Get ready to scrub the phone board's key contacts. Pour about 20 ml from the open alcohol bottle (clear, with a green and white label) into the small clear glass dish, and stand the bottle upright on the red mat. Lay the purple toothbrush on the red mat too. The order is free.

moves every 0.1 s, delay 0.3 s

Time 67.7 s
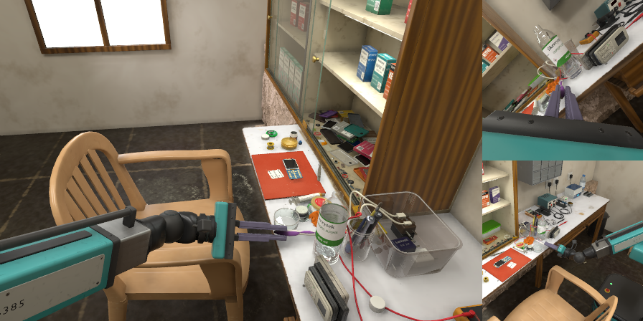C533 R527647398598516508492580441011e446626373

R499501500538506502500
R499500500538506502500
R498498501538507502500
R498498501538507502500
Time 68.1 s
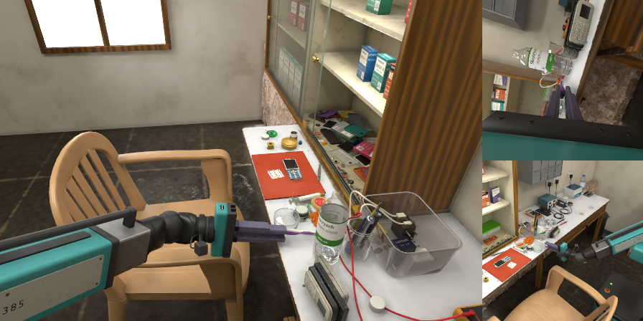C533 R527648397599515507485599501011e445627373

R498498502538507502500
R497497502538507503500
R496497503538508503500
R496497503537509503500
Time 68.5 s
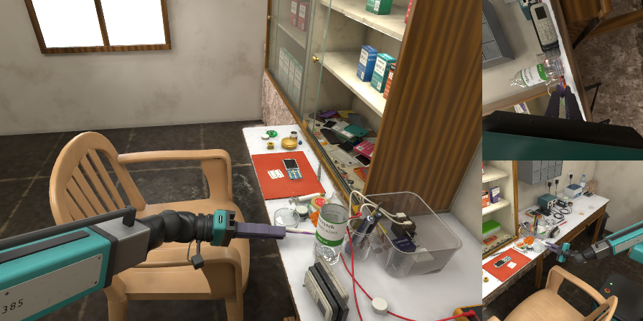C533 R526647398599514505486582555011e445627375

R495497504535509503500
R492497504532509503500
R488497504524508502500
R484497504515506502500
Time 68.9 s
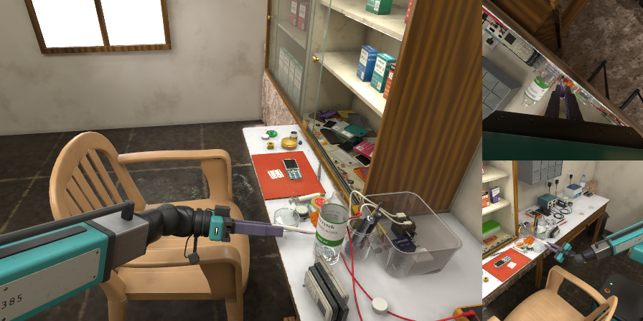C533 R525646399599516502491546588011e444625378

R481497503508505501500
R479497504503504501500
R481497503500504501500
R485496502
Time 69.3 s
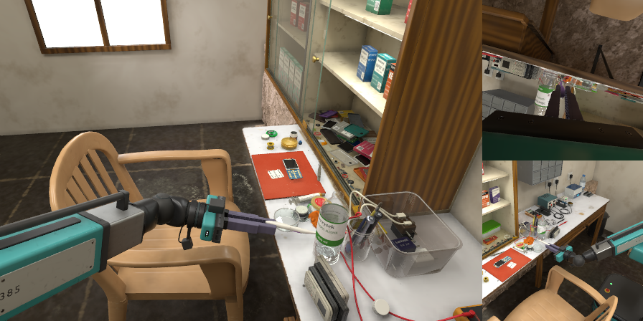C533 R519645401598520496502509600011e438622383

R492498501
R498499501500501500500
hold
hold
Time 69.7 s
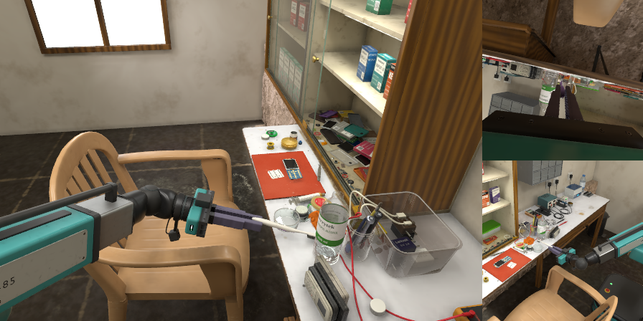C533 R511644402598521492506508599011e433620386

R500497500498499499500
R500494500494498497500
R500492501487497497500
R500491503479495497500
